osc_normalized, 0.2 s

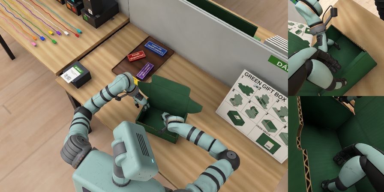R 499 16 15, 0 0 -100, 73 69 0, 48, tips 12 9 105, 18 70 105, 3 69 105. L 479 155 103, 0 4 -100, -6 100 4, 22, tips 12 -22 104, 18 -56 105, 3 -57 105. Base. Camera -116 -202 1356, 45 26 -85, 48 -88 -1

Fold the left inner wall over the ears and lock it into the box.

[0.000, 0.000, 0.000, 0.000, 0.000, 0.000, -0.23, 0.000, 0.000, 0.000, 0.000, 0.000, 0.000, 0.000, 0.000, 0.000, -0.003, 0.024, 0.038, 0.125, 0.007, -0.013, 0.43, 0.000, 0.000, 0.000, 0.000, 0.000, 0.000, 0.000, 0.000, 0.000, 0.000, 0.000, 0.000]
